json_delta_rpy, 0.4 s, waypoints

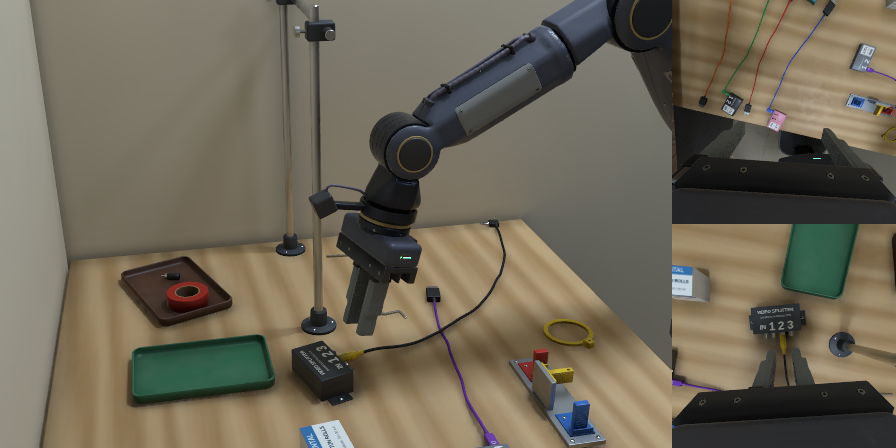R 626 -227 65, 26 3 -97, 13 -99 0, 22. L 444 233 244, 0 0 -100, 0 -100 0, 110. Base. Camera 990 642 614, -33 -85 -41, -93 36 -1

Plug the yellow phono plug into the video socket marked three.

{"right": {"position": {"x": 11.7, "y": 1.1, "z": -43.4}}, "left": {"position": {"x": 0.2, "y": -0.1, "z": -0.1}}, "base": {"forward": -0.1, "left": 0.0, "turn_left": 0.0}}
